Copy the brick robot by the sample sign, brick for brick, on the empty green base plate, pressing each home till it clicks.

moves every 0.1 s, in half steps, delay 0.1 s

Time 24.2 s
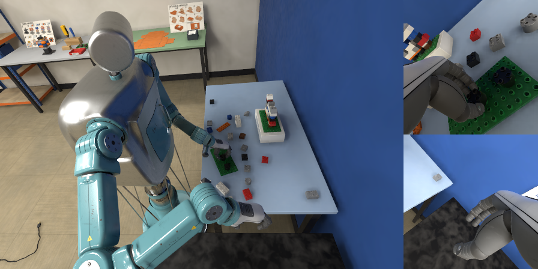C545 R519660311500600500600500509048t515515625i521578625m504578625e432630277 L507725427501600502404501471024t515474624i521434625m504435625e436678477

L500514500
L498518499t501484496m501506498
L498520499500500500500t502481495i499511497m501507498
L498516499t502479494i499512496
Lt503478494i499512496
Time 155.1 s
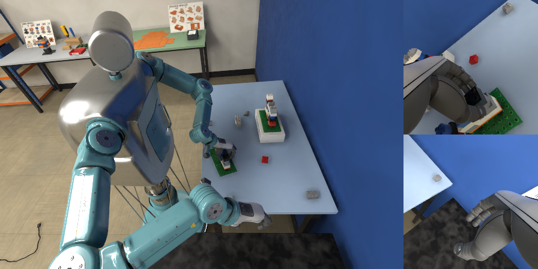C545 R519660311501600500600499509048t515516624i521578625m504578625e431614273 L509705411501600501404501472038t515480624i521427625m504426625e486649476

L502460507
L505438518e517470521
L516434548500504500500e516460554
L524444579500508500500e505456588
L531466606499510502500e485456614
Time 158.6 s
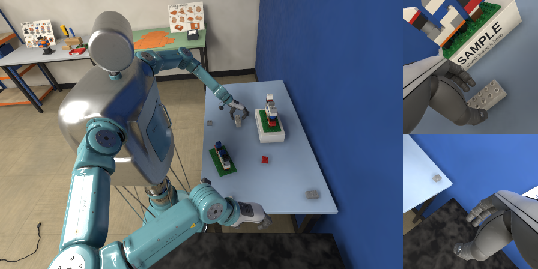C545 R519660311501600500600499509048t515516624i521578625m504578625e431614273 L536724501500600499400500501047t515484624i521422625m504422625e462630528

L500518500t500497500m500501500
L500510500t500495500i500504500m500504500
Lt500496500i500504500
Li500504500m500504500
Lt500497500i500504500m500504500
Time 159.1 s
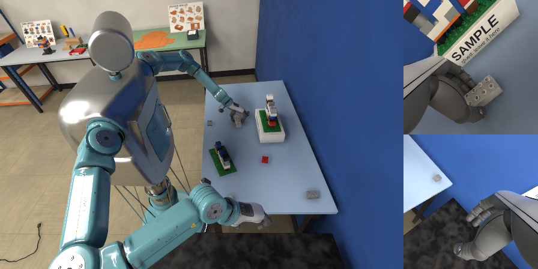C545 R519660311501600500600499509048t515516624i521578625m504578625e431614273 L536727501500600499400500501037t515478624i521427625m504427625e462632527

Lt500497500i500504500m500504500
Lt500497500i500504500m500504500
Lt500496500i500504500m500504500
Lt500501500i500504500m500504500
Lt500496499i500502500m500501500
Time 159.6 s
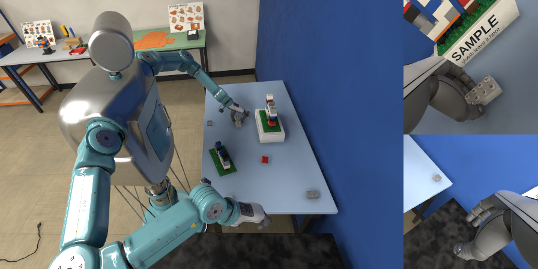C545 R519660311501600500600500509048t515516624i521578625m504578625e431614273 L536727501500600499400500501029t515476625i521432625m504432625e462632527

Lt501486497i500507498m500503499
Lt502475493i499512496m500505498
Lt502474492i499515495m500507497
L501494498t502475492i499517495m501509497
L497482495
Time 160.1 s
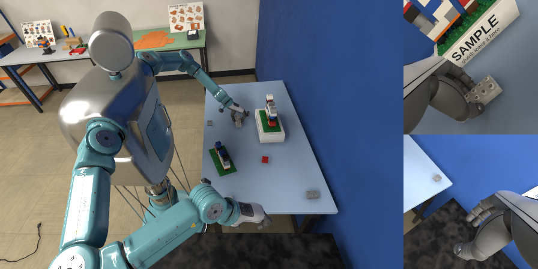C545 R519660311500600500600500509048t515516624i521578625m504578625e431614273 L536727501500600499400500501026t515473624i521432625m504432625e462632527

L491456481500498500500
L482434460500494500500m500509497
L471416432500492500500
L461408408500490500500e494472513
L454406396500488500500
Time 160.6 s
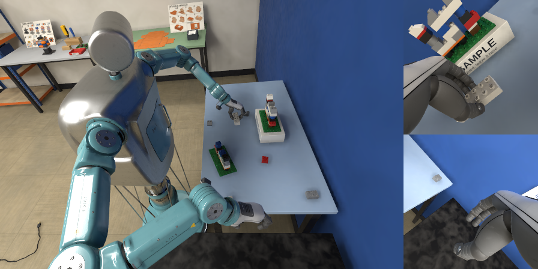C545 R519660311501600500600499509048t515516624i521578625m504578625e431614273 L530709488501600499400501496026t515474624i521433625m504433625e459625531

L449412391500486500500
L449428389499486502500
L451450389499488502500
L451474389499488502500e561538444
L449492389499488502500e566548427
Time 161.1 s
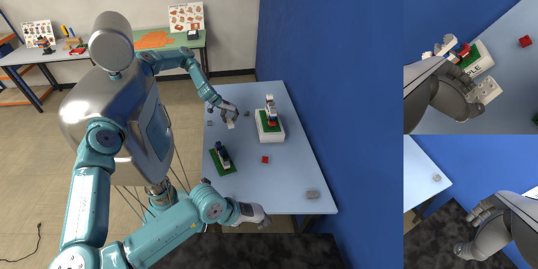C545 R519660311500600500600500509048t515516624i521578625m504578625e431614273 L516693460501600499401500484026t515474624i521433625m504433625e468629524

L449506389500488500500e562560411
L451520391500488500500e552568400
L456532401500488500500e538566400
L462542417501490502500
L475534446
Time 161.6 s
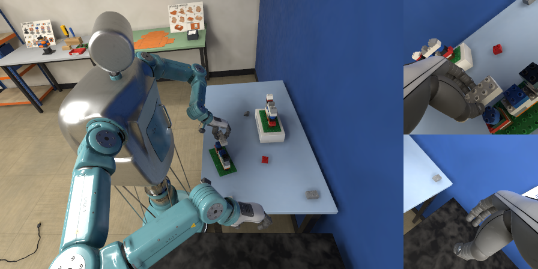C545 R519660311500600500600500509048t515516624i521578625m504578625e431614273 L505699433500600500404500473026t515474624i521433625m504433625e479646500

L487522472500498500500
L494510490
L499504498
hold
hold
hold
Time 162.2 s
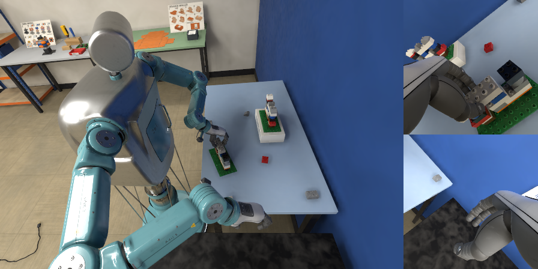C545 R519660311500600500600500509048t515516624i521578625m504578625e431614273 L503702429500600500404500472026t515474624i521433625m504433625e479649496

L502502501
L504504501
L505508504
L505510505
L505508505
L503508505
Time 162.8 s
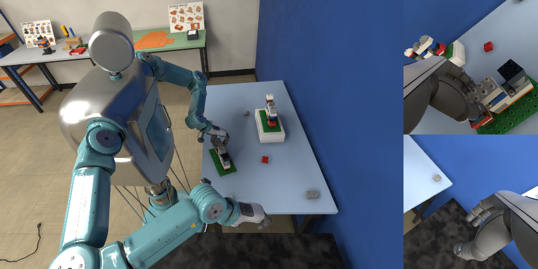C545 R519660311500600500600500509048t515516624i521578625m504578625e431614273 L504704430500600500404500473026t515474624i521433625m504433625e479649497

L502508501
L500510500
L500510500
L500512500
hold
hold
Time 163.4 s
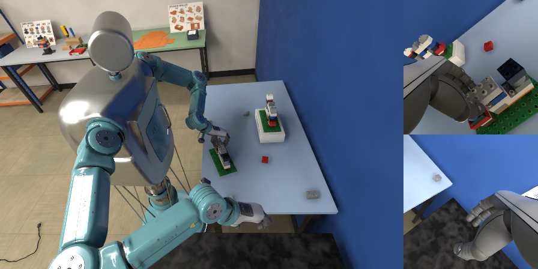C545 R519660311501600500600499509048t515516624i521578625m504578625e431614273 L504705430501600499404500472025t515474624i521433625m504433625e478649497

L498512499t503473490
L498514499t503471490i500518494m500509497
L500520500
L500524500
L498528499
L498530501499502502500
hold
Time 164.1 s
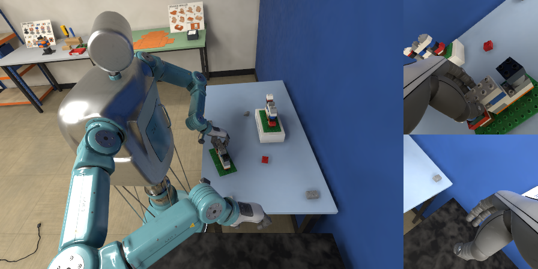C545 R519660311501600500600499509048t515516624i521578625m504578625e431614273 L504706430501600499404501472025t515474624i521434625m503433624e478650497

hold
hold
L498512499t502485496i499509498m501504499
L498502499t501500500i500501500m500501500e504496499
L498500499t500501500i500499500m500499500e504494499
L498502499500500500500t500501500i500499500m500499500
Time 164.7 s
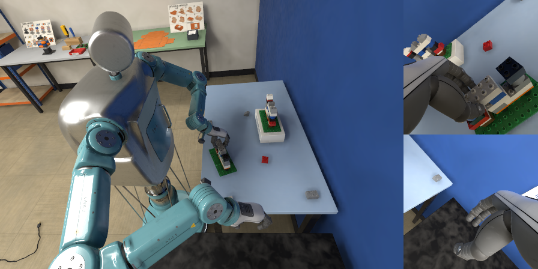C545 R519660311500600500600500509048t515516624i521578625m504578625e431614273 L504705430500600499404500473028t515476624i521432625m503432625e479649497

Lt500501500i500498500m500498500
Lt500502500i500498500m500497500
Lt500505500i500495500m500495500
Lt500504500i500495500
Li500497500
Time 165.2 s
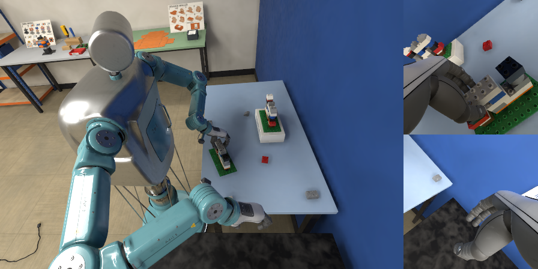C545 R519660311501600500600499509048t515516624i521578625m504578625e431614273 L504706430501600499404500473038t515480624i521426625m504427625e478649497

L500496500t500502500i500498500m500498500
L500484500t500503500i500497500m501496501
L502472501
L502464501
L500466500
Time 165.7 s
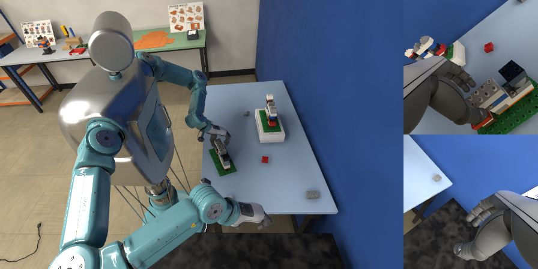C545 R519660311501600500600499509048t515516624i521578625m504578625e431614273 L504701430501600499404500473045t515483624i521423625m504423626e479648497

L500478500
hold
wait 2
Lt501502500i500498500m500501499
Lt500507501i498491502m500511495
Lt500517501i496482501m500526480
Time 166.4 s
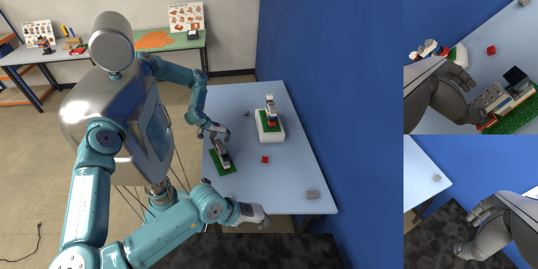C545 R519660311501600500600500509048t515516624i521578625m504578625e431614273 L504698430501600499404500473046t515484624i521422625m504423625e480647497

Lt500523500i495476499m501531460
Lt501521499i496483498m502521461
Lt500514497i497489497m501508471
Lt500507498
Lm500501494
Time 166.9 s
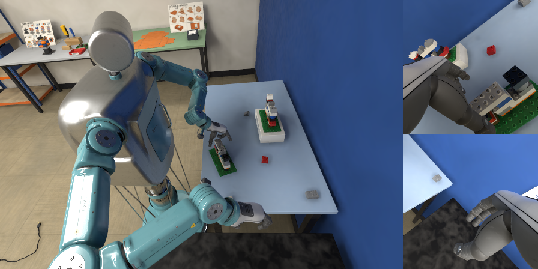C545 R519660311501600500600499509048t515516624i521578625m504578625e431614273 L504698430501600499404500473070t515511623i515395624m506456577e480647497

Lm500501497
hold
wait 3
L502498494500504500500t500489502i500511502
L506496487500510500500t500484501i500517500
L513490468500526500500t500484499i500516497
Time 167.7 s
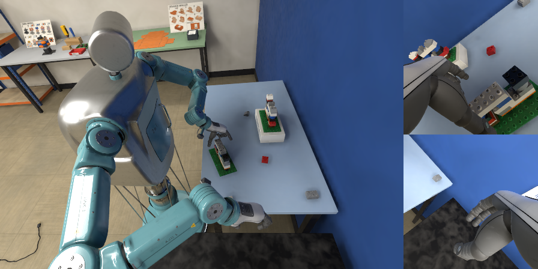C545 R519660311501600500600499509048t515516624i521578625m504578625e431614273 L504698430501600499403500475064t515507624i515400625m506457574e480646497

L518484449500542500500t500488493i500512490e526474486
L519478431500556500500t500489487i501511484e532466480
L517476422500562500500t501490485i501509487e533466478
L510476418500566500500t500496491i500503493
L502480418500568500500t500495494i500502498
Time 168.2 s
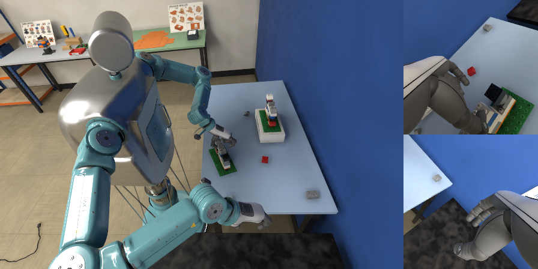C545 R519660311500600500600500509048t515516624i521578625m504578625e431614273 L508692412500600500403500525031t516486609i516423608m506457574e488639491

L495488420499568502500t500497499m500500499
L488496422499568502500t500498498i500501499m500499500e522474471
L478512421498568499500t500497499i500502499e520482464
L472532422498568499500t501494498i501506498m500500497e514492456
L463560422498568501500t500500499i500501500m501500500e508508446
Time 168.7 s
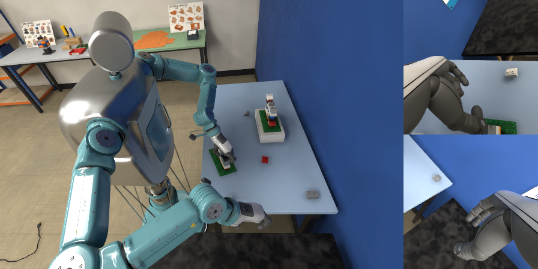C545 R519660311500600500600500509048t515516624i521578625m504578625e431614273 L505693393500600500431500572027t516482607i516424607m506456574e493634482

L455580423498568501500i500498501m500500501e503514437
L444594425500568500500t500503500m500500502e500518423
L439594427500566500500i500498500e498514410
L439590434498560501500e494512407
L444578445498550501500e486514415
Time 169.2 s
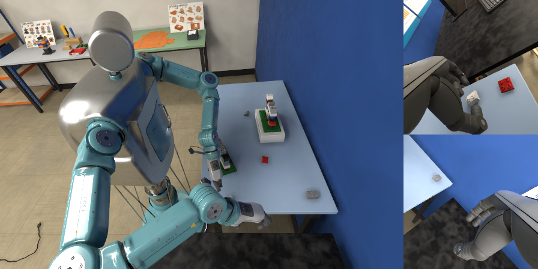C545 R519660311500600500600500509048t515516624i521578625m504578625e431614273 L492714373500600501484499599027t516482606i516424608m506456574e493637461

L462554465498534499500e483516441
L479530480500518500500e485516471
L491514494500506500500e492510490
L496504499
hold
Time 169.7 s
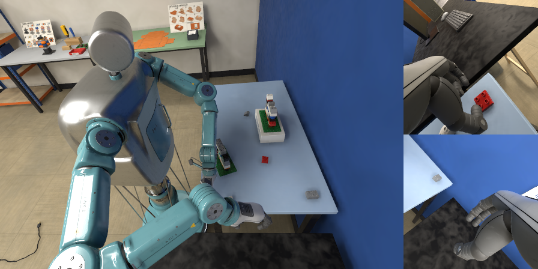C545 R519660311500600500600500509048t515516624i521578625m504578625e431614273 L485724367500600500506500600027t516482606i516424607m506456574e491640453

hold
L500500500
L502506501
L503518503e491516502
L501528504e484528504
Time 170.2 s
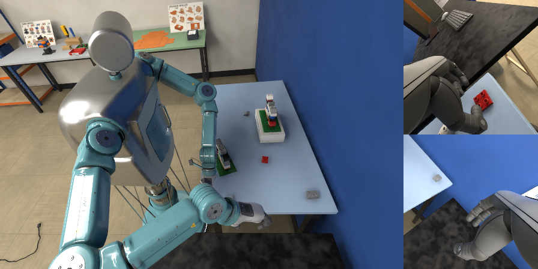C545 R519660311500600500600500509048t515516624i521578625m504578625e431614273 L485726367500600500505500600027t516482606i516424607m506456574e490641453

L501536502e479536502
L502534501t500499500i500501500e477534500
L500528500t500497499i500503499m500500499e480526499
L500518500t500495500i500505500m501500500
Lt501496500m501500500
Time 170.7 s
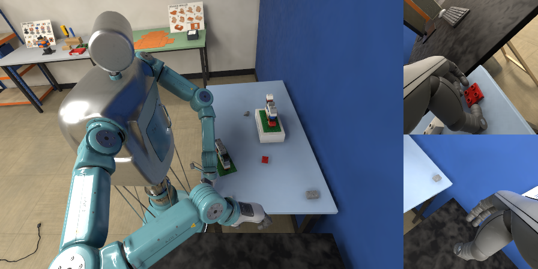C545 R519660311501600500600499509048t515516624i521578625m504578625e431613273 L485733367499600500505500600023t516480606i516426607m506456574e485648453

Li501504501m500500501
Li501504500m499500500
Lt500499500i500505500
Lt500497500i500505500
Lt500497500i500504500
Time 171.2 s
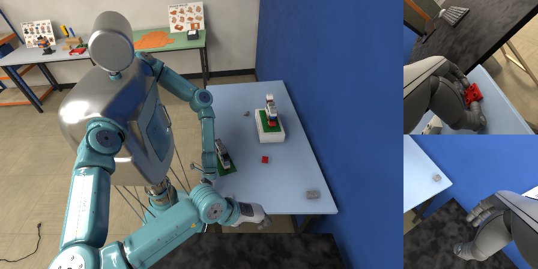C545 R519660311500600500600500509048t515516624i521578625m504578625e431614273 L485733367500600500505500600017t517476606i517433607m506456574e485649453

Lt500499500i500501500
Lt500494498i501506498m500500498
Lt501489496i502511495m501500497
L500500500t501487495i502513494
L500496500t502486495i503515494m500500497e496506507
L500490500m500500497e497508512
L500484500t501485494m500500497e499506512
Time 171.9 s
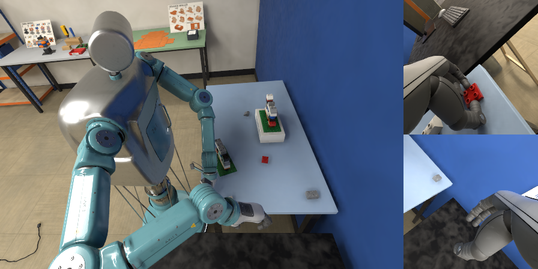C545 R519660311500600500600500509048t515516624i521578625m504578625e431614273 L485732367500600500505500600015t518475607i518434608m506456570e485649454

L499482502500498500500m500500497e500502515
L501482504500494500500
L507470512500482500500m500500497
L514448526500466500500
L521424539500452500500m500500497
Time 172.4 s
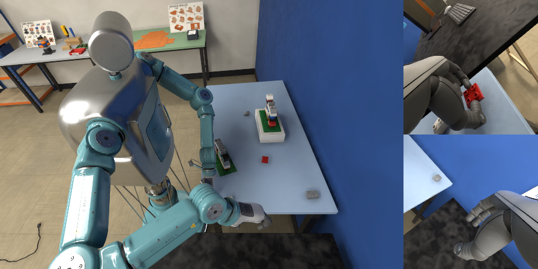C545 R519660311501600500600499509048t515516624i521578625m504578625e431613273 L486725370500600500492500600015t517475607i519433608m506456566e485650461

L526412549500440500500
L529406552500434500500
L531404554500432500500m500499499
L531414554500432500500
L529428554501432498500e495502519
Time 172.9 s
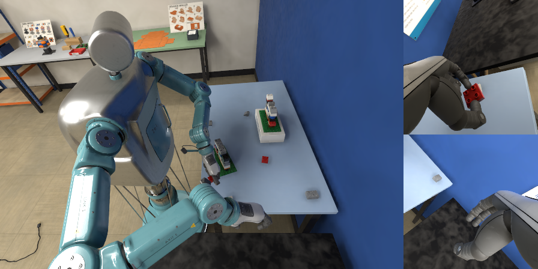C545 R519660311501600500600499509048t515516624i521578625m504578625e431613273 L494701383500600499439501579015t517475607i519433608m506456563e482653477

L527450553502432501500e494506509
L527474553502432501500e489512501
L526492555502432501500
L526500555502432501500
L527510553502434501500
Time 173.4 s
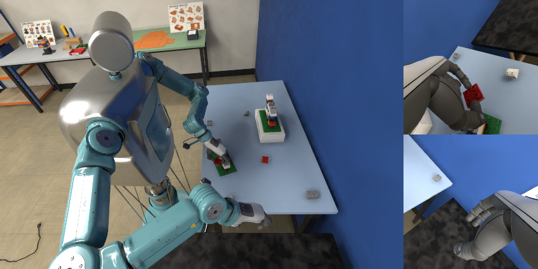C545 R519660311501600500600499509048t515516624i521578625m504578625e431614273 L502693398500600499404500529015t517475607i519433608m506455563e479656479

L528522551502434501500
L526534549504436501500e480520488
L521542543502444501500e482518489
L516538533502458501500
L509526521502474501500
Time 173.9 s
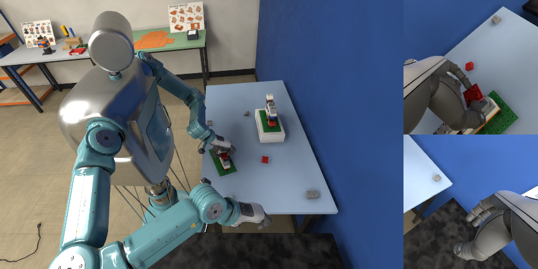C545 R519660311500600500600500509048t515516624i521578625m504578625e431614273 L508701410500600499403500477015t517475607i519433608m506455563e474661477

L504512509
hold
L500500500500500500500
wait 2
L502502501501498498500
L501506504501496498500
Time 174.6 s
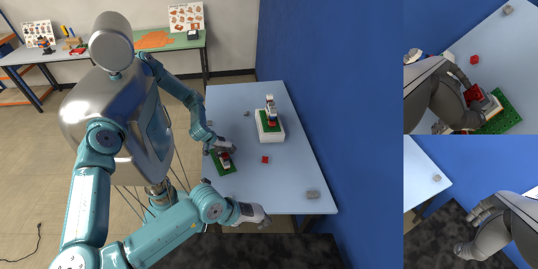C545 R519660311501600500600499509048t515516624i521578625m504578625e431614273 L509703411500600500404500472015t517475607i519433608m506455563e473662476

L503508505500496500500
L503508505
L503508505
L503508505t502486494
L501510502
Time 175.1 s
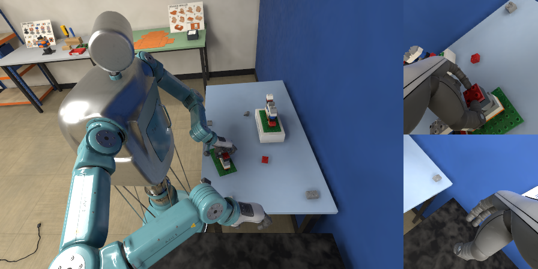C545 R519660311501600500600499509048t515516624i521578625m504578625e431614273 L509705412500600500405500470015t517475607i519433608m506455563e472663477

L500514500
L500516500
L500518500
L500514500
hold
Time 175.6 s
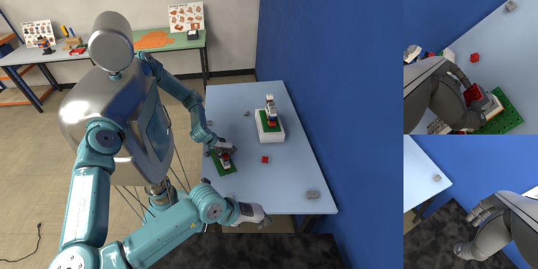C545 R519660311501600500600499509048t515516624i521578625m504578625e431614273 L510706412501600500405500470016t518475607i519433608m506455563e472663477

hold
L500506500t501489496i501511495
L500500500t500496499i500504499
Lt500501500i500499500
Lt500502500
Lt500503500i500498500
Lt500503500i500498500
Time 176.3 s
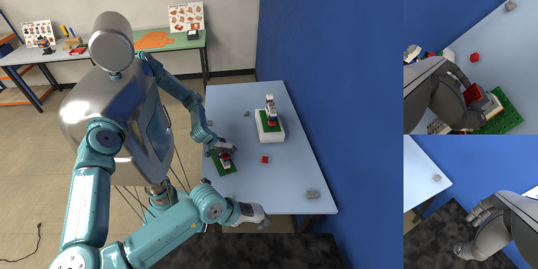C545 R519660311501600500600499509048t515516624i521578625m504578625e431614273 L510706412500600500405500470017t518476607i518432608m506455563e472663477

L498500499t499506500i499493500m500500502
Lt498506500i498492499m500501506
Lt499504500m500502507
Lm500501507
Li499500500m500500505
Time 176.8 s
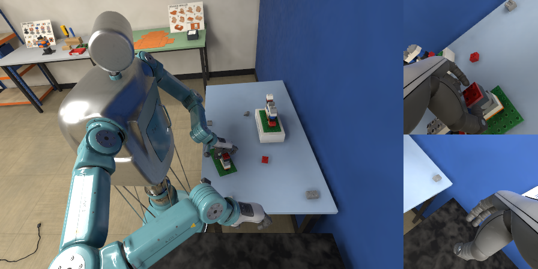C545 R519660311501600500600499509048t515516624i521578625m504578625e431614273 L509706412500600500405500470028t516483607i517423607m506457570e471663477

L502498501i500499500m500499504
L502490501
L500478500i500499500
L500468500
L500464500
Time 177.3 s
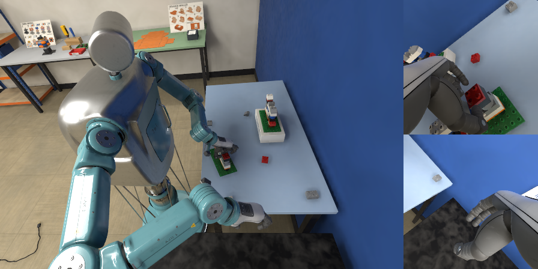C545 R519660311501600500600500509048t515516624i521578625m504578625e431614273 L509703412500600500405500470029t516483607i516422607m506456574e472662477

L500466500e515488498
L500472500
L500484500
hold
hold
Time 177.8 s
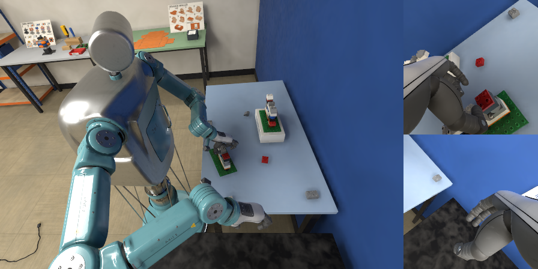C545 R519660311500600500600500509048t515516624i521578625m504578625e431614273 L509696412500600500405500470029t516483607i516422607m506456574e475661476

L500500500
hold
Lt500501501i500499502m500500501
Lt501505508i500493510m499499512
Lt501514515i502483516m498489532
Lt498523515i503478514m498459547
Lt497522509i504484507m499446539
Lt499514502i504493502m500454519
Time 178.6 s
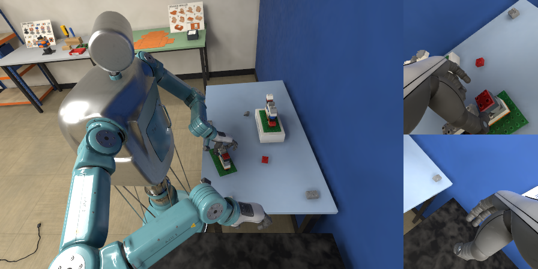C545 R519660311501600500600499509048t515516624i521578625m504578625e431614273 L509696412500600500405500470068t516501623i518401624m504435616e475661476

Lt500506500i503496500m500475503
Lt500503499i501497499m500486499
hold
hold
Li500499500
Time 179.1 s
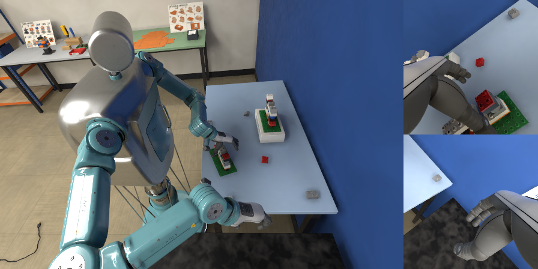C545 R519660311501600500600500509048t515516624i521578625m504578625e431614273 L509696412500600500405500470096t515512623i521395624m504394625e475661476

hold
hold
hold
L506496510t500492502i500505501m500505500
L512492526500502500500t500486502i500510501m500511500
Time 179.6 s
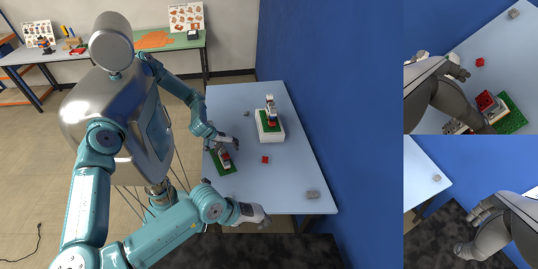C545 R519660311501600500600499509048t515516624i521578625m504578625e431614273 L509696412500600500405500470096t515512623i521394624m504394625e475660477

L528482566500506500500t500486501i500512501m500512500
L542474603500508500500i500512500m500512500
L547466631500512500500i500511500m500512500e487450631
L544462645500514500500i500511500m500512500e474434640
L533462644500514500500t500499498i500511500m500512500e459428636
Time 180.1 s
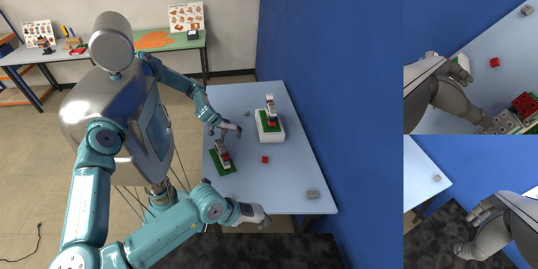C545 R519660311501600500600499509048t515516624i521578625m504578625e431613273 L519690436500600500403500477068t515495626i521413625m504412625e472651504

L520468638500512500500t500493499i500505500m500505500e444426623
L506480628500512500500t500489500i500504500m500504500e433424610
L494496623500514500500t500493500i500504499m500502499
L479522615500514500500t500499500i500501500m500502500
L467546607500514500500t500497500
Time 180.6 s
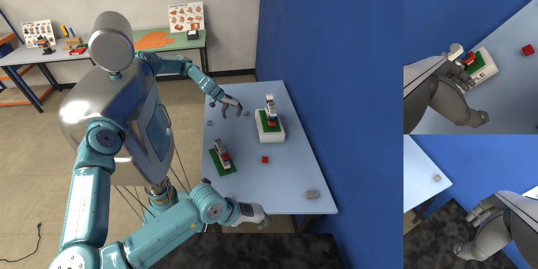C545 R519660311501600500600499509048t515516624i521578625m504578625e431613273 L521685470500600500401500489050t515487624i521423625m504421625e454631531

L451570596499514502500t501492499i500504500m500502500
L438586589500514500500t500498500i501500500m499500500
L424594581500512500500t500499500i500499500m500499500
L414594574500512500500t500502500m500499500
L411588559500512500500t500501500i500499500
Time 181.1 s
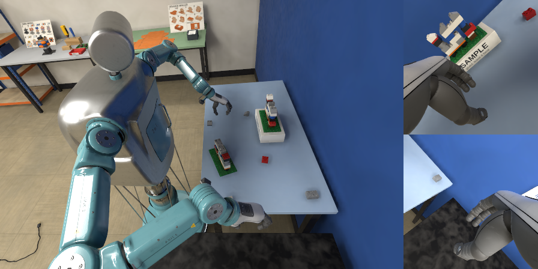C545 R519660311501600500600499509048t515516624i521578625m504578625e431613273 L506706494500600500400500501047t515484624i521422625m504422625e438618540

L417578546500512500500
L441554527
L467530514499504502500
L489512503
L496504501500500500500
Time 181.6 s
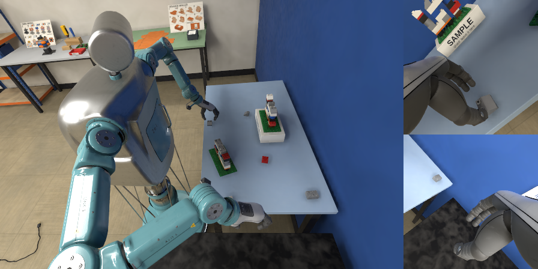C545 R519660311501600500600499509048t515516624i521578625m504578625e431614273 L490720503500600500400500509048t515485624i521422625m504421625e434617541

hold
hold
hold
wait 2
L504498501
hold
